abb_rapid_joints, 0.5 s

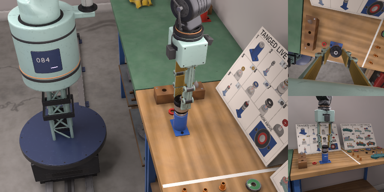R joints -36 40 99 0 41 121, 673 469 141, 0 0 -100, 100 9 0, 53. Torso joints 159. Camera 1600 153 940, -76 15 -63, 19 98 0
MoveAbsJ [-36.1,40.2,98.8,0.0,41.1,121.1], vmax, fine, tool0;
g_MoveTo 52.9;
Set_torso [159.2];

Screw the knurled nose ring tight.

MoveAbsJ [-36.1,40.2,98.8,0.0,41.1,134.7], vmax, fine, tool0;
g_MoveTo 44.3;
